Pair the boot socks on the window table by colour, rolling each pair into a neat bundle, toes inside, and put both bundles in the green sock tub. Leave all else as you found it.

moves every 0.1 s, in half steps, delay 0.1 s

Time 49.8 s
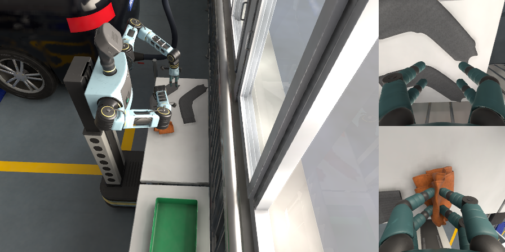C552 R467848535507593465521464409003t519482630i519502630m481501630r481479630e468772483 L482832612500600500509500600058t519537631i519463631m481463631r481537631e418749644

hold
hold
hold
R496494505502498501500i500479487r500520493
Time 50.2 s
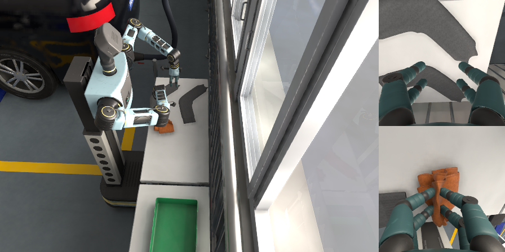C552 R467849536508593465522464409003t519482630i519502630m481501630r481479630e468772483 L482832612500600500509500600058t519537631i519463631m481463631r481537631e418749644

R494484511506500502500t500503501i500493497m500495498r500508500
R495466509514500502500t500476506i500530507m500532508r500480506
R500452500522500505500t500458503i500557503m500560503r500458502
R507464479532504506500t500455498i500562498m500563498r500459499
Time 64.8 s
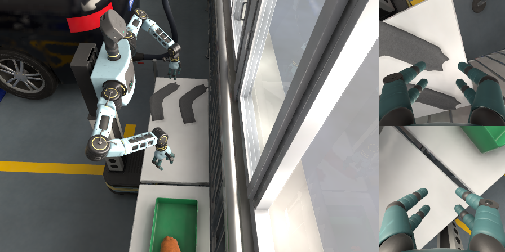C552 R473830452507599489427498432050t518467631i519533631m481533631r481468631e408748418 L482840638499600500540500592056t519536631i519464631m481464631r481536631e423750673

R471504663506456508500 L498514493498518499500
R471506657506456508500e631522525 L496514492500518500500
R472512655504456508500e647526540 L496514492500518500500
R472518655505456506500e654534564 L496514492500518500500
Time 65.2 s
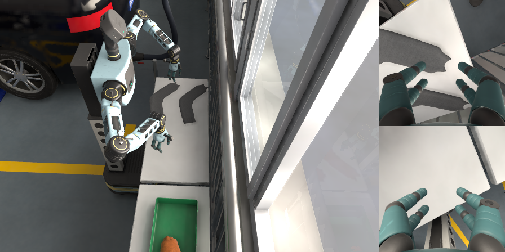C552 R468831481505600492448496415051t518466631i519534631m481534631r481467631e428752420 L482842637500600500550500587056t519536631i519464631m481464631r481536631e425750672

R473526657505456506500e654546589 L498514493500518500500
R473532659506456506500e645552613 L498512493500516500500
R473538659506456506500e629554629 L498512493500516500500
R471542657507458504500 L498512493500516500500
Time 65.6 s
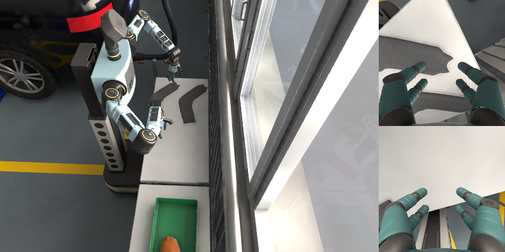C552 R463836508503600495473496404051t518466631i519534631m481534631r481466631e455759435 L482845636500600500559500581056t519536631i519464631m481464631r481536631e427751672

R471544650505458504500 L496512492500518500500
R474542643506460502500 L496512492500516500500
R476540629506464502500 L496510492500514500500
R478536615508468502500 L498510493500512500500
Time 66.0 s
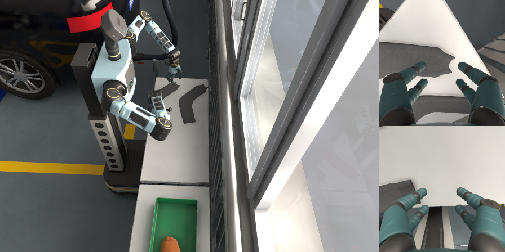C552 R458844538501600497500497400051t518466631i519534631m481534631r481466631e472771466 L481848635500600500568500574056t519536631i519464631m481464631r481536631e429751672

R481530593506474502500 L498506493500510500500
R485524573506480502500 L497506495500508500500
R490514545504488499500 L497502495500506500500
hold
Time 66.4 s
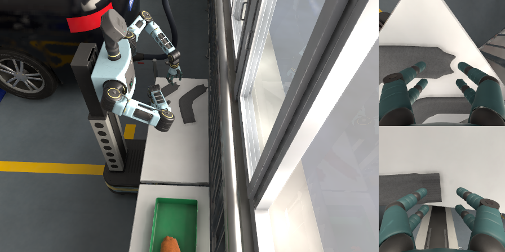C552 R455849552500600499514499401051t518466631i519534631m481534631r481466631e473776480 L481849634500600500572500570056t519536631i519464631m481464631r481536631e430752671

hold
hold
L498498499
hold
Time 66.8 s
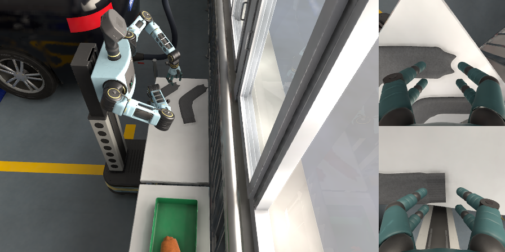C552 R455849552500600500514500401051t518466631i519534631m481534631r481466631e473776481 L481849634500600500572500569056t519536631i519464631m481464631r481536631e430752671

hold
R499500497
hold
R499500496
hold
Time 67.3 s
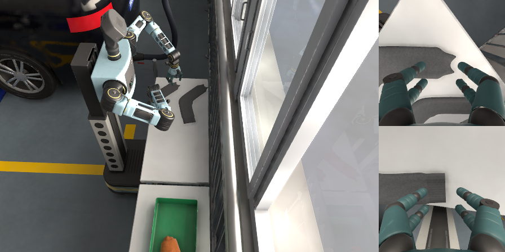C552 R455849552500600500514500401051t518466631i519534631m481534631r481466631e473776480 L481849634500600500572500569056t519536631i519464631m481464631r481536631e430752671

hold
hold
R498518499t500505500i500495500m500495500r500505500 L498516499t500495500i500505500m500505500r500495500
R498534499500498500500 L499534497
R500546500t500505500i500495500m500495500 L499546497t500495500i500505500m500505500r500495500
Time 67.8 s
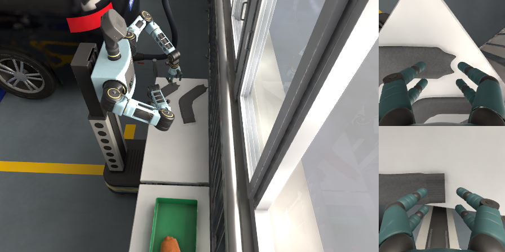C552 R455851552500600500515500401047t518469631i519532631m481532631r481468631e473777481 L481851634500600500572500569052t519534631i519466631m481466631r481534631e432752671

R500546500t500505500i500495500m500495500r500505500 L499546497t500495500i500505500m500505500r500495500
R499540497t500505500i500495500m500495500r500505500 L498538499t500495500i500505500m500505500r500495500
R498530499t500505500i500495500m500495500 L498530499t500495500i500505500m500505500r500495500
R496518499t500505500i500494500m500495500r500504500 Lt500495500i500505500m500505500r500495500
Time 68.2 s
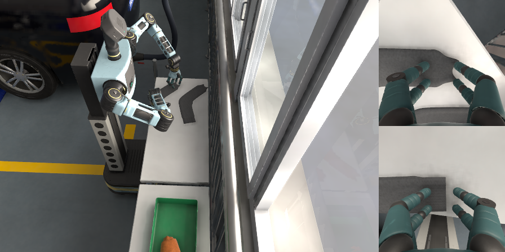C552 R455859552500600500515500401035t518475631i519526631m481527631r481474631e471780482 L481859634499600500572500569040t519528631i519471631m481471631r481529631e436754670

R497510501t500504500i500494500m500495500r500504500 L498508499t500495500i500505500m500505500r500495500
Rt500504501i500494500m500495500r500504501 Lt500495500i500505500m500505500r500495500
R499510504t500504501i500494500m500495500 Lt500495500i500505500m500505500r500495500
R499510504t500504500i500494500m500495500r500504501 Lt500495500i500505500r500495500
